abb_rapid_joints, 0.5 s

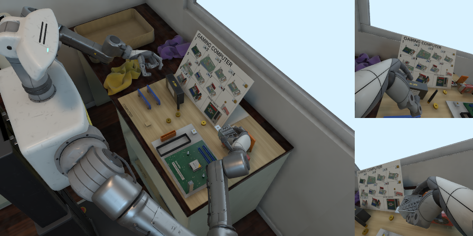R joints 27 60 -54 114 30 -22 94, 607 -161 169, 3 78 -62, 100 -4 1, 43, tips 14 20 134, 26 79 135, 7 80 135, -11 46 60. L joints 9 81 -47 114 -21 -2 148, 530 300 185, 13 -76 -64, -99 -17 -1, 29, tips 15 -19 123, 16 -82 124, 7 -47 80, -11 -43 71. Torso joints 816. Base. Camera 81 -602 1133, 33 51 -79, 84 -53 0
T_ROB_R: MoveAbsJ [26.6,59.9,-53.6,114.4,29.9,-21.7,94.1], vmax, fine, tool0;
T_ROB_R: g_MoveTo 43.1;
T_ROB_R: Set_thumb [13.6,20.3,134.0];
T_ROB_R: Set_index [25.9,79.4,135.1];
T_ROB_R: Set_middle [7.5,79.8,135.1];
T_ROB_R: Set_ring [-11.0,46.5,60.0];
T_ROB_L: MoveAbsJ [9.1,80.7,-47.4,113.8,-20.8,-2.3,148.4], vmax, fine, tool0;
T_ROB_L: g_MoveTo 28.6;
T_ROB_L: Set_thumb [14.5,-19.5,122.6];
T_ROB_L: Set_index [16.5,-82.0,123.6];
T_ROB_L: Set_middle [7.1,-46.6,79.8];
T_ROB_L: Set_ring [-10.6,-43.2,71.2];
Set_torso [816.1];
Set_base [0.0,0.0,0.0];

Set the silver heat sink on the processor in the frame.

T_ROB_R: MoveAbsJ [4.0,57.7,-46.6,125.6,12.4,-23.2,95.7], vmax, fine, tool0;
T_ROB_R: g_MoveTo 28.3;
T_ROB_R: Set_thumb [19.6,70.2,112.9];
T_ROB_R: Set_index [22.4,52.7,127.1];
T_ROB_R: Set_middle [6.0,53.8,125.1];
T_ROB_R: Set_ring [-10.9,45.7,60.6];
T_ROB_L: MoveAbsJ [9.4,80.7,-47.6,113.7,-20.7,-2.4,148.4], vmax, fine, tool0;
T_ROB_L: Set_thumb [14.9,-19.5,122.6];
T_ROB_L: Set_middle [7.1,-47.4,79.3];
T_ROB_L: Set_ring [-10.6,-43.7,70.6];
Set_base [-0.1,0.0,0.0];
